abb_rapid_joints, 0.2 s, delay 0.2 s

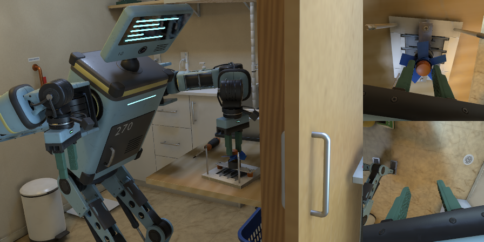R joints 127 104 -72 129 105 -109 5, 290 -473 171, 0 0 -100, 39 -92 0, 50. L joints 127 14 -92 84 -84 90 -129, 535 25 93, -1 1 -100, -32 -95 0, 33. Torso joints 356. Base. Camera 1098 -1105 542, -54 80 -26, 83 55 -7
T_ROB_R: MoveAbsJ [126.6,103.6,-72.0,129.3,104.6,-109.1,5.0], vmax, fine, tool0;
T_ROB_R: g_MoveTo 50.4;
T_ROB_L: MoveAbsJ [126.6,13.7,-92.4,83.6,-83.9,90.1,-128.9], vmax, fine, tool0;
T_ROB_L: g_MoveTo 33.1;
Set_torso [355.9];
Set_base [0.0,0.0,0.0];

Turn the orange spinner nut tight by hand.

T_ROB_R: MoveAbsJ [126.7,103.5,-71.9,129.2,104.7,-109.3,5.0], vmax, fine, tool0;
T_ROB_L: MoveAbsJ [128.3,13.8,-94.7,83.8,-82.1,88.4,-80.1], vmax, fine, tool0;
Set_base [-0.1,0.0,0.0];
